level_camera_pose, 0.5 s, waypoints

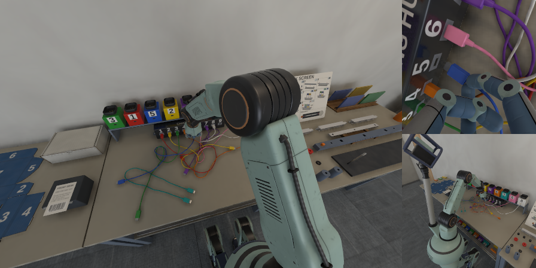R -43 594 519, -3 94 33, 14 33 -93, 12, tips 0 28 102, 6 2 144, -7 3 144. Base. Camera 644, 0 75 66, 100 0 0
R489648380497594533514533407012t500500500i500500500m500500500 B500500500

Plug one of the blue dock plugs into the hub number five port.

R489648382496594535521535409000i491499495m507499496
